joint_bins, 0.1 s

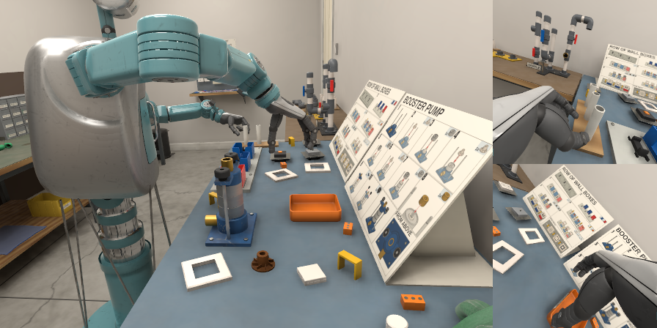R joints 111 62 -110 120 56 -62 69, 517 -262 153, 0 0 -100, 100 0 0, 85, tips 15 -3 124, 21 97 125, 4 96 125. L joints 9 48 4 85 100 -50 5, 515 373 59, 16 -80 -57, -98 -19 0, 19, tips 15 -23 124, 15 -71 126, 6 -44 74. Torso joints 275. Base. Camera 241 -1037 382, 19 93 -31, 97 -22 -7

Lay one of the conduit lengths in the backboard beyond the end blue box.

128 128 128 128 128 128 128 226 128 128 128 128 128 128 128 128 128 128 126 126 129 126 130 129 49 128 128 128 128 128 128 128 128 128 128 128 128 128
